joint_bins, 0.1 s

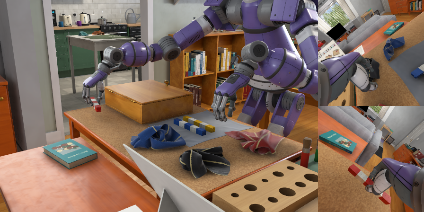R joints 70 27 -25 53 33 -57 5, 676 -328 844, 0 0 -100, 100 -5 0, 15, tips 16 32 124, 20 63 125, 4 60 125, -12 58 122. L joints 33 38 -13 125 26 -86 30, 461 233 901, 0 0 -100, -100 0 0, 34, tips 15 -22 124, 21 -72 126, 4 -71 125, -13 -72 121. Torso joints 454. Base. Camera 1189 924 1239, -54 -79 -30, -83 56 -1

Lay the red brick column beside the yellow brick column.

128 130 129 137 127 120 132 0 128 128 128 128 128 128 128 128 128 128 128 128 128 128 128 128 128 128 128 93 128 128 128 128 128 128 128 128 128 128 128 128 128 128 128 128
